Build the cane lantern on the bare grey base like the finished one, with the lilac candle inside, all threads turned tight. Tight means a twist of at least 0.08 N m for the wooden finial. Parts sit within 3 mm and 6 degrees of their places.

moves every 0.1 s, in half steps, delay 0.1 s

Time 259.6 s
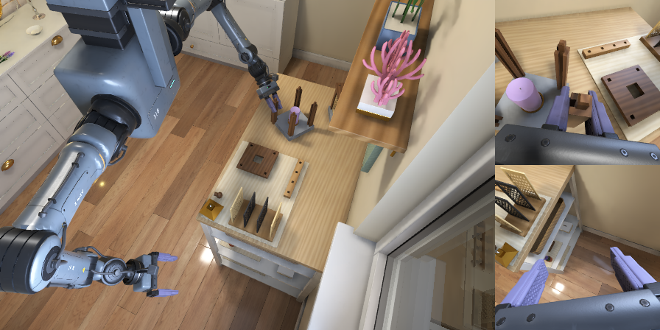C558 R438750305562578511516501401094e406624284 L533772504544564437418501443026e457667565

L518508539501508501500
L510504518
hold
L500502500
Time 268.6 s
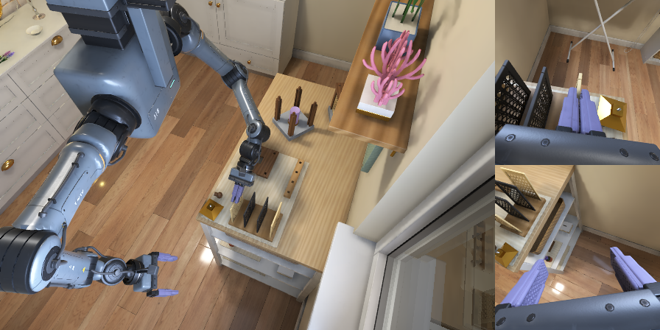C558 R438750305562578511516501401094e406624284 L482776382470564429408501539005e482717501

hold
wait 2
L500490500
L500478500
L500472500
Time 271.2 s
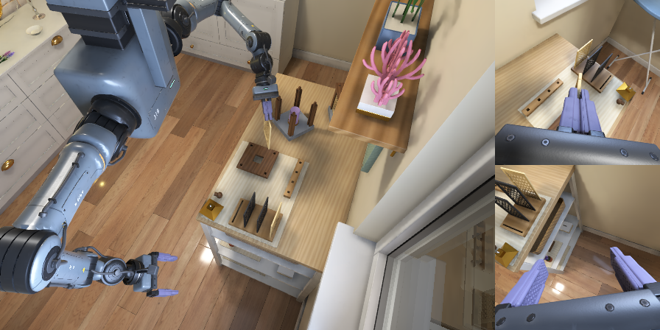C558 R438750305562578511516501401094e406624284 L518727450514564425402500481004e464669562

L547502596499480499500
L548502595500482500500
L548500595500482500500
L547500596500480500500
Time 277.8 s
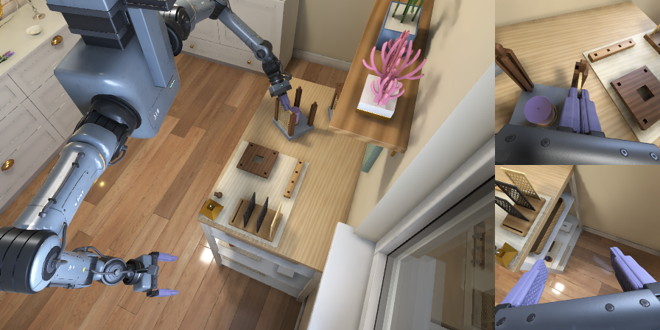C558 R438750305562578511516501401094e406624284 L544771502538568437415500448004e460675562

hold
hold
hold
hold
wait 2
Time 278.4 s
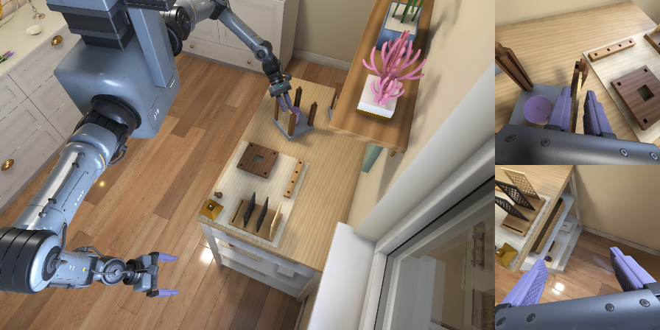C558 R438750305562578511516501401094e406624284 L544771502538568437415500448022e460675562

hold
hold
hold
L496480507
L492460512
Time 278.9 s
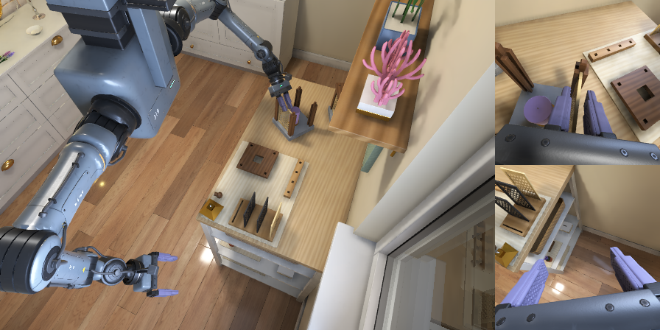C558 R438750305562578511516501401094e406624284 L544771502538568437415500448022e460675562

L491446519
L486444515500502500500
L478448491500508500500
L472460457499516501500
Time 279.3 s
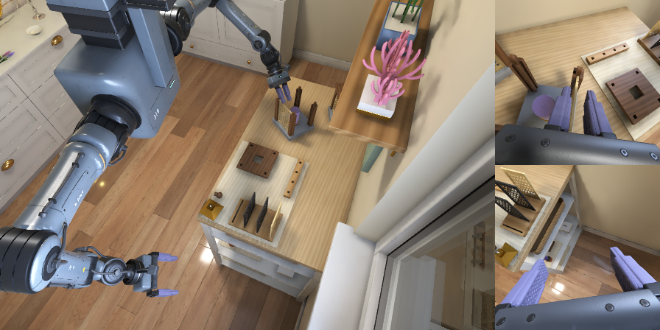C558 R438750305562578511516501401094e406624284 L541759505538568437414500449022e458663566

L468482423497520500500
L467500401499522499500
L464510392500522500500
L467510392500522500500
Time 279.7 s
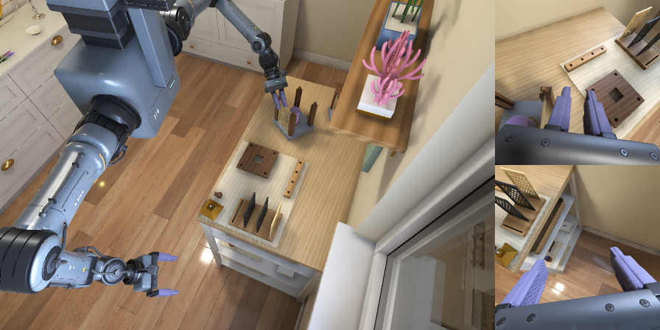C558 R438750305562578511516501401094e406624284 L534756487528567431407500462022e459663565

L466510394497522500500
L466510394497524500500
L466508394499524501500
L466508394500522500500
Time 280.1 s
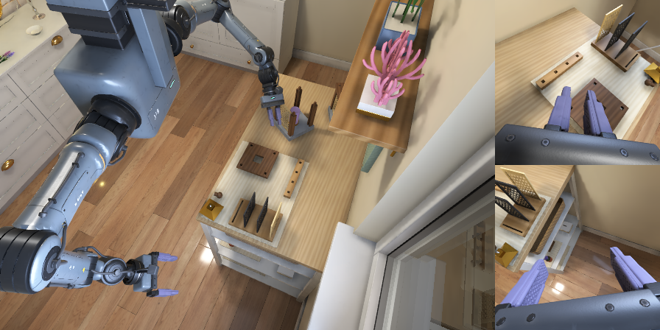C558 R438750305562578511516501401094e406624284 L526758464516566427402500479022e463677560

L464510395500522500500
L464510395497522500500
L467510395497522500500
L466510396500522500500
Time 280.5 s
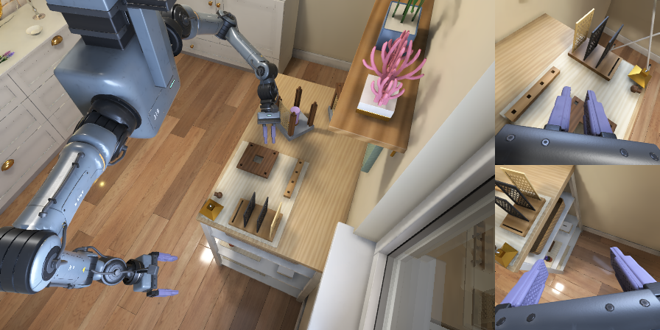C558 R438750305562578511516501401094e406624284 L518760441503566425400500496022e469691550

L466508394500522500500
L464510395500522500500
L464510395499522501500
L466510396499522501500
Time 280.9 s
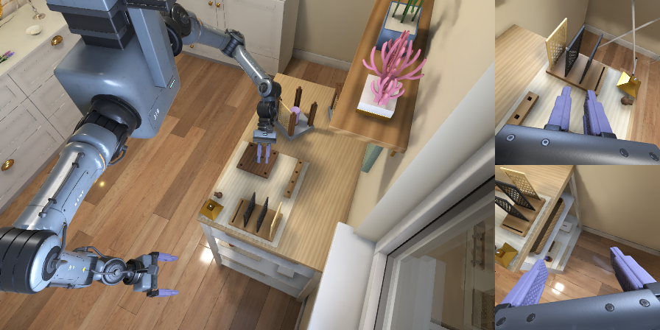C558 R438750305562578511516501401094e406624284 L510763417490565425401500513022e478702534

L466508396499522499500
L467508398499522499500
L467510401499522501500
L470508409499520501500
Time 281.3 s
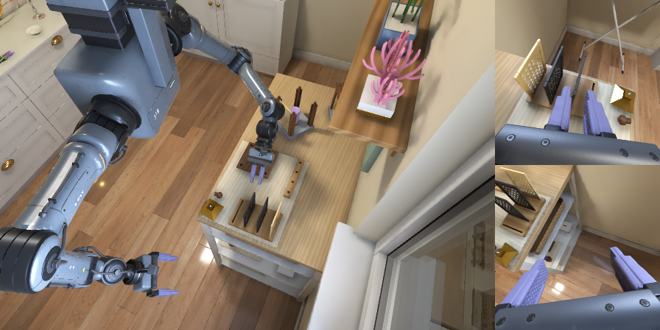C558 R438750305562578511516501401094e406624284 L502765394477564427404500530022e486709515

L475506430500516500500
L485504455500510500500
L492502479
hold
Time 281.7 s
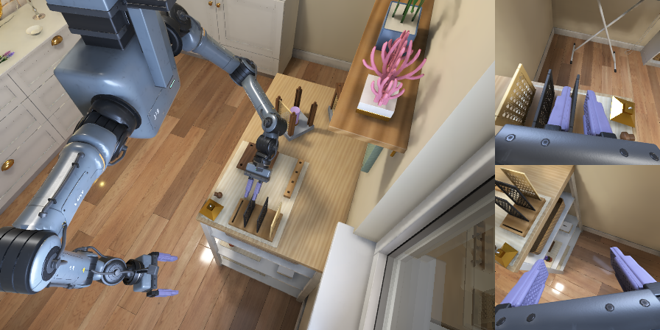C558 R438750305562578511516501401094e406624284 L498766381469564429408499539022e491710498

L500500500
hold
L501502499
L497512494
L494524489
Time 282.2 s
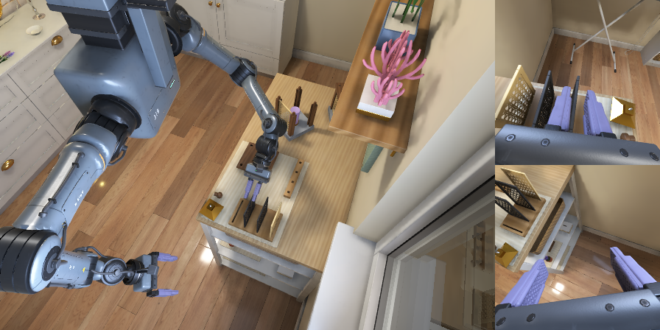C558 R438750305562578511516501401094e406624284 L498766380470564429408499539022e491710497

L492534485
L494534483501502499500
L494530486
L495522490
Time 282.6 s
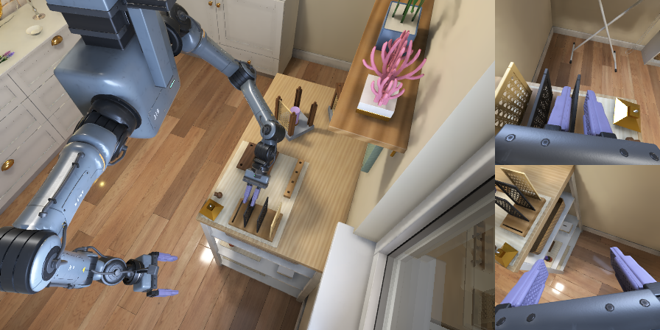C558 R438750305562578511516501401094e406624284 L496773377469564430408499540022e490712493

L497512494
hold
L501500501
L500500503500500500478
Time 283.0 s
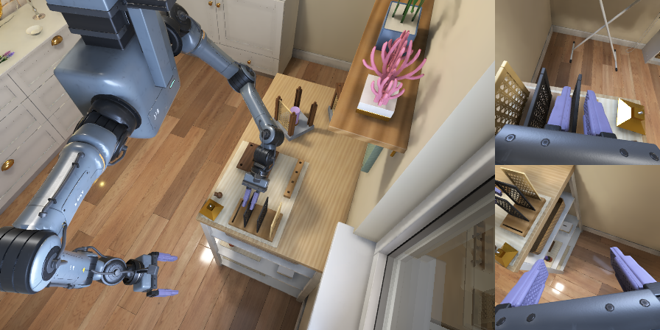C558 R438750305562578511516501401094e406624284 L496776376469564430408500540022e490712491

hold
L500500500
hold
hold
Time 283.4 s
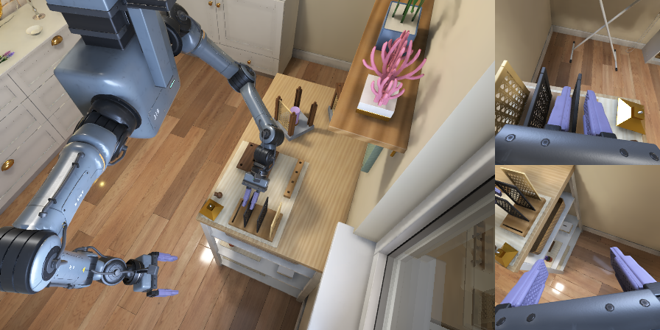C558 R438750305562578511516501401094e406624284 L496776376469564430408500540017e489712491

hold
hold
hold
L500490500
L500480500
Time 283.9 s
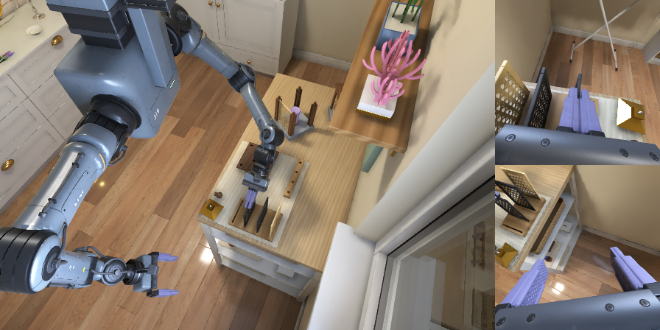C558 R438750305562578511516501401094e406624284 L496776376469564430408500540004e490712491

L500472500e499500507
L501466501500498500500
L502452507500490500500
L505436518500480500500
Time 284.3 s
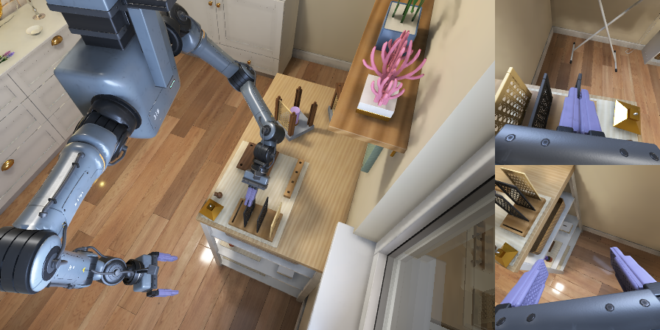C558 R438750305562578511516501401094e406624284 L496770376470565430408500539004e490712493

L505434535500472500500
L507438545499466501500
L507440551499464501500
L507440554500464500500
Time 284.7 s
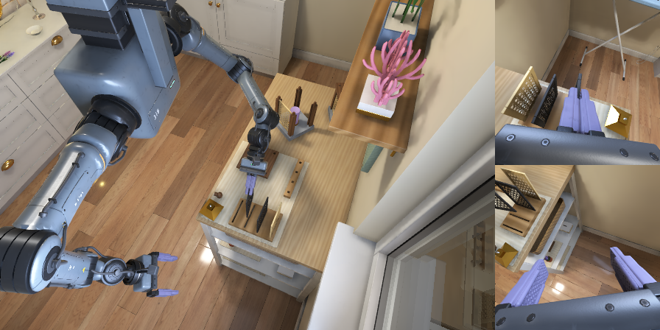C558 R438750305562578511516501401094e406624284 L497756383484565425402500520004e486712506

L507440554499464499500
L507440554499464499500
L509442555500462500500
L510444553500462500500
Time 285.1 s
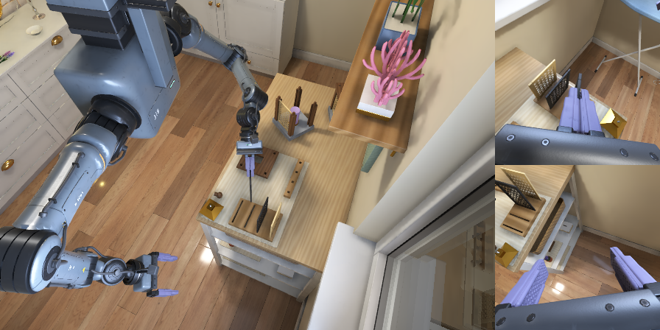C558 R438750305562578511516501401094e406624284 L499743395506564424400500492004e481709522

L513448556500464500500
L519452559500464500500
L524458559500464500500e484480537
L527466561500464500500
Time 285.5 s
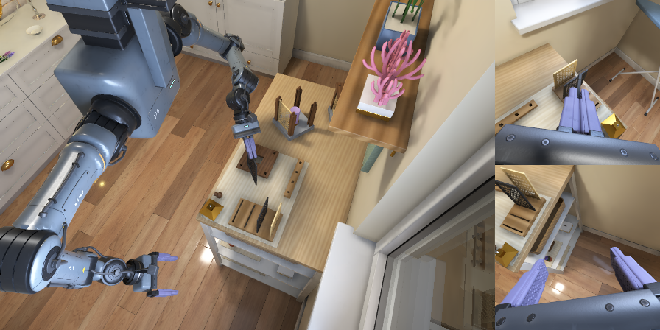C558 R438750305562578511516501401094e406624284 L502731408527564428406500465004e477705532

L532472563500464500500
L537476565500462500500
L544482567500462500500
L547488569500464500500
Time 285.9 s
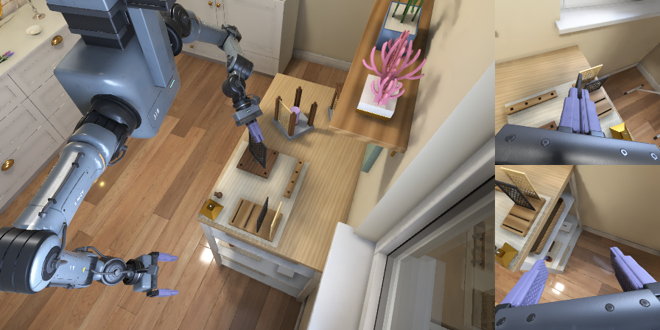C558 R438750305562578511516501401094e406624284 L509724422546564438420500440004e474699540

L552492571500464500500
L556496572503464500500
L557500573503462500500
L557500573500462500500
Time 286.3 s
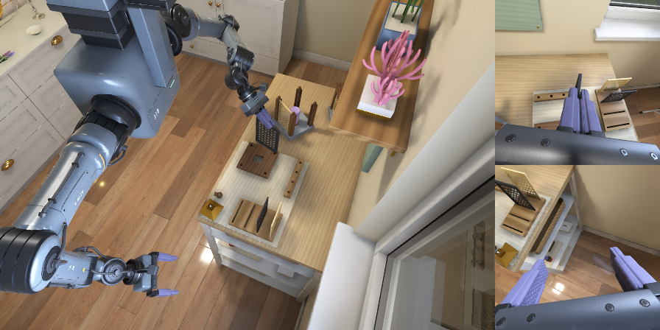C558 R438750305562578511516501401094e406624284 L520722437561565454439500420004e473692547

L555502573500464500500
L556502575500464500500
L556500575500462500500
L553500575501462499500
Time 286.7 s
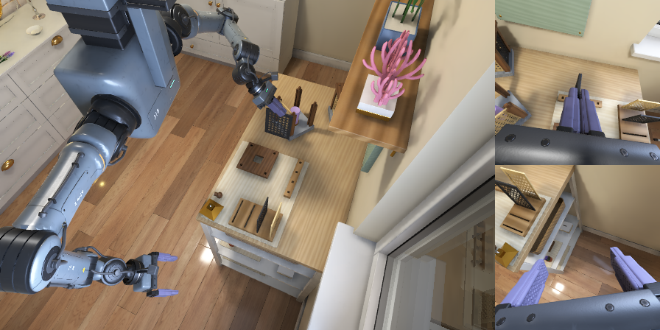C558 R438750305562578511516501401094e406624284 L533722453571565472464499407004e472687551

L553500575501462499500
L553502575501464501500
L555502573501464501500
L552502573501464501500e536496479
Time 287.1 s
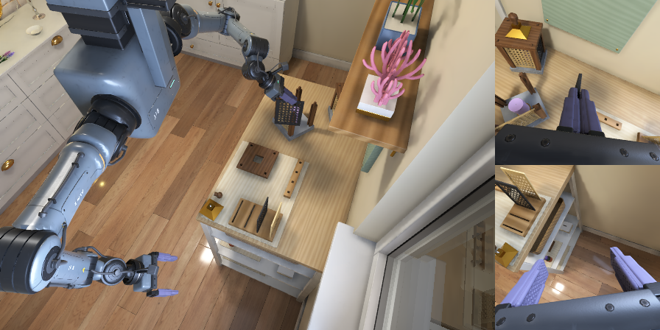C558 R438750305562578511516501401094e406624284 L545722470576564493491500400004e475687549

L544502564500468500500e538476486
L540500554500472500500e541456495
L534502548501476501500e547430500
L534500551501476501500e547416500
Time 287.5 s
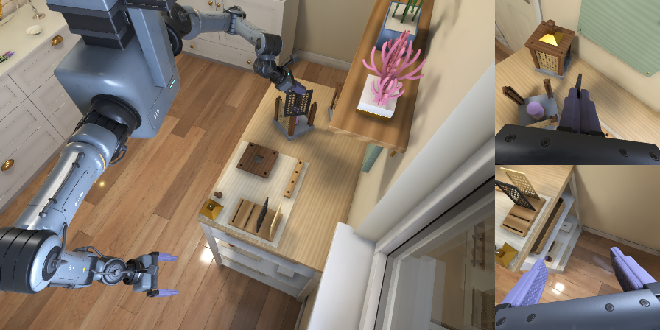C558 R438750305562578511516501401094e406624284 L555722483575565512516500401004e482683547

L534500554500474500500e539422496
L534502554500472500500e538428489
L534510551500470500500e542432479
L530516547499470501500e540440472
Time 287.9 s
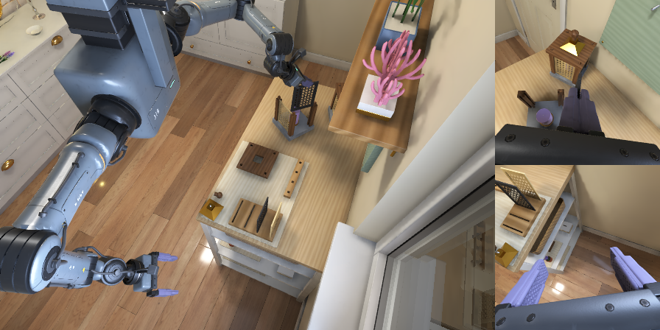C558 R438750305562578511516501401094e406624284 L563723495572564526535500406004e491665546

L518522531500476503500e539454468
L506524514501484501500e533468468
L500514503e518482481
L499504501
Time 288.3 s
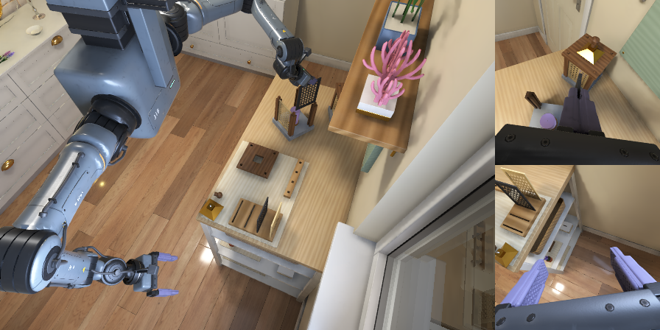C558 R438750305562578511516501401094e406624284 L567727502565565539551500414004e499655539

L500500500500500500500
hold
hold
L499502501
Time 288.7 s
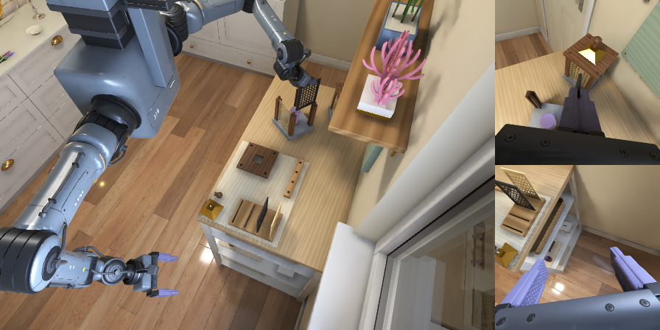C558 R438750305562578511516501401094e406624284 L567727502565565539552500414004e500654539

L499506501
L497508503e500496497
L499510501500498497500e505492494
L500510500e507492496
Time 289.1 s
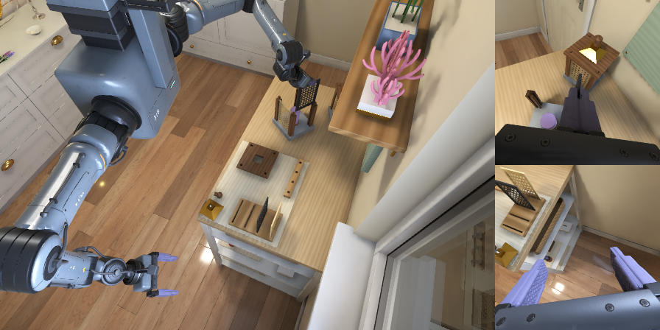C558 R438751305562578511516501401094e406624284 L567729503565564539552500414004e500654539

L500512500500500500500e503492494
L499512501e503494497
L500510500e504494496
L501510499e504496496
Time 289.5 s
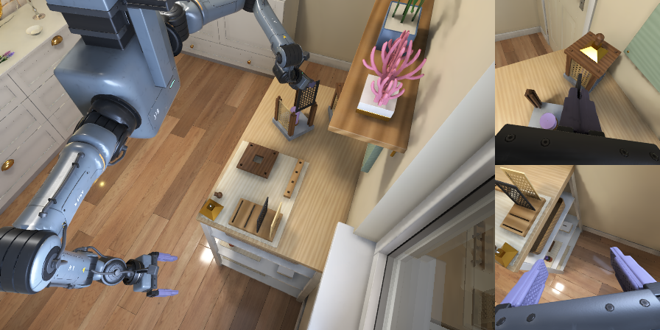C558 R438750305562578511516501401094e406624284 L567731503566564540552500415004e501653538

L500512500e503500497
L500510500
L500512500
L500510500
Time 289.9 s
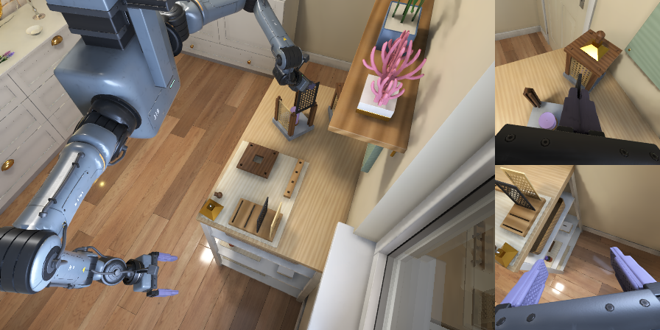C558 R438750305562578511516501401094e406624284 L567733502566564540552500415004e501652537

L499506501
hold
hold
L499504499
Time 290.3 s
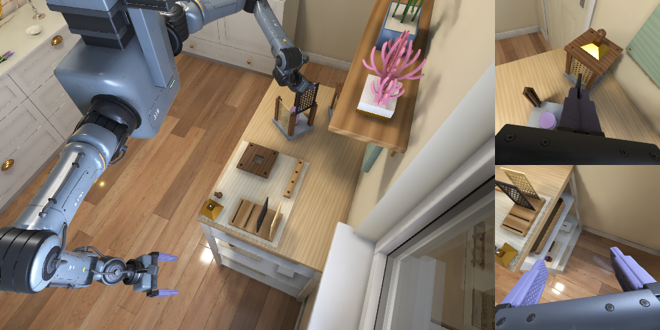C558 R438750305562578511516501401094e406624284 L567735503566564540552500415004e501653537

L500522500
L500544500
L500562500
L501572499
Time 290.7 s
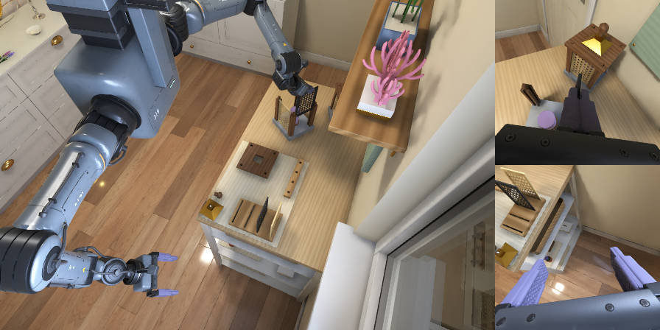C558 R438750305562578511516501401094e406624284 L567741503565564540552500415004e502655536

L500574500e508524483
L499574499e511522480
L499574499
L499570499
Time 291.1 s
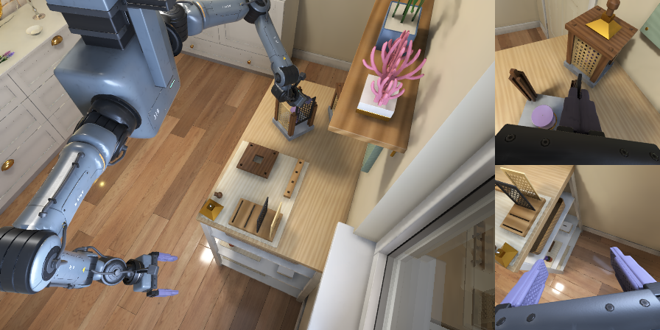C558 R438750305562578511516501401094e406624284 L567758503566564540552500415004e503661532

L500554500
L500538500
L500526500
L500520500
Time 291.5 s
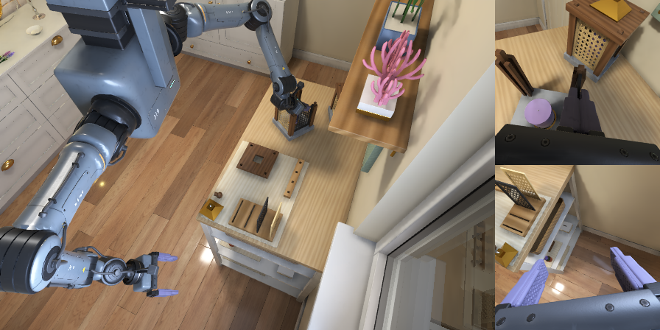C558 R438750305562578511516501401094e406624284 L567769503566564540552500415004e505666528

hold
L500502500
hold
hold
L500500500
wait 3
L500500500500500500518
hold
hold
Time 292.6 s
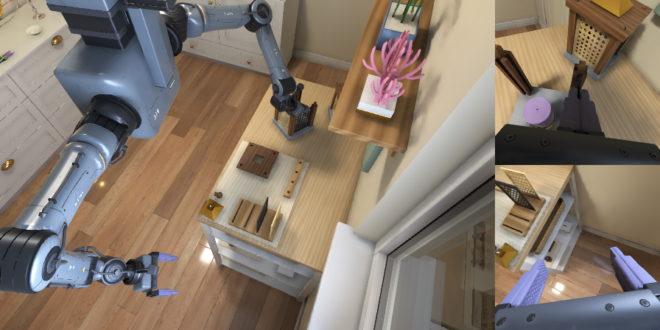C558 R438750305562578511516501401094e406624284 L567771502566564540552500415004e505667527

hold
hold
hold
hold
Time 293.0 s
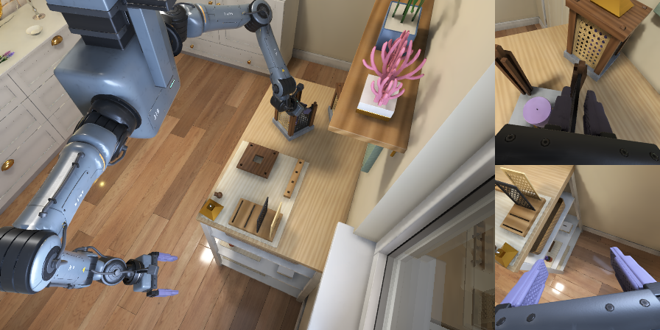C558 R438750305562578511516501401094e406624284 L567771502566564540552500415022e505667527

hold
L493482496
L486464492
L481450491
L481444485500502500500
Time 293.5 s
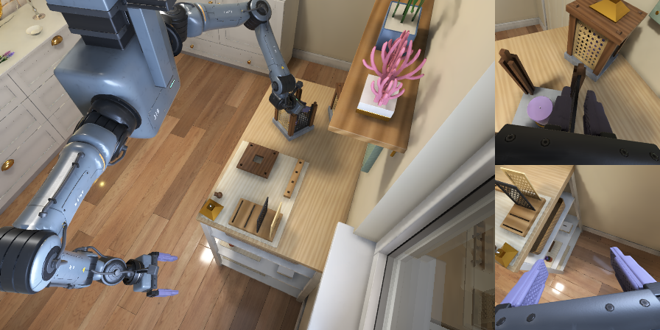C558 R438750305562578511516501401094e406624284 L565765501566564540552500415022e504666529

L479448472500512500500
L480458460500524500500
L483478445500530500500
L487498435500534500500
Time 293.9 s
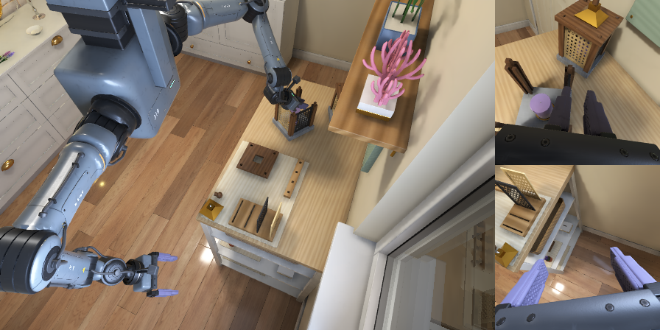C558 R438750305562578511516501401094e406624284 L560755494570564531541500409022e502662534

L488508428500538500500e511468491
L488506431500538500500e507474493
L485506431500536500500e505486494
L487506430500536500500e507492493
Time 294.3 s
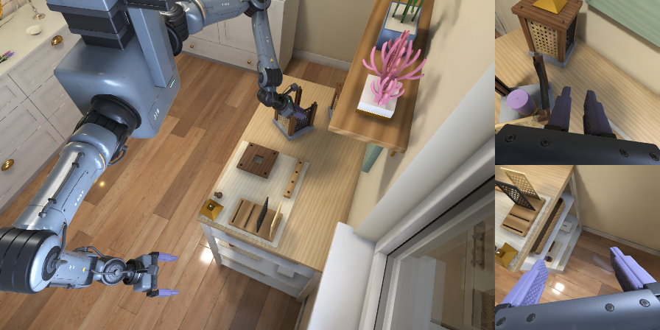C558 R438750305562578511516501401094e406624284 L557756479576564511515500401022e504656533

L487506430500538500500e507496490
L487506430500538500500e507502490
L484506430499538501500e503510494
L484506430499538501500e500518497
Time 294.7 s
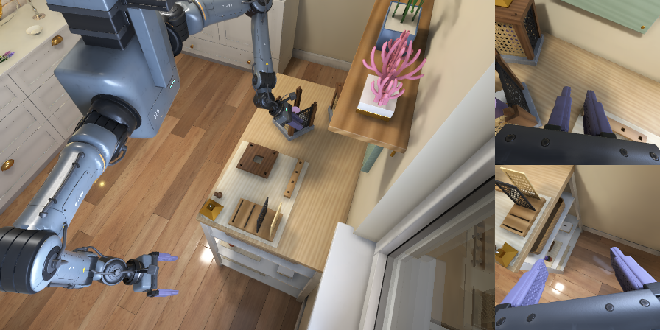C558 R438750305562578511516501401094e406624284 L554757464576564490487501401022e505655531

L484506430500538500500e497522500
L484506430499538499500e497530497
L482506431499536499500e494532500
L482508431500536500500e493532502
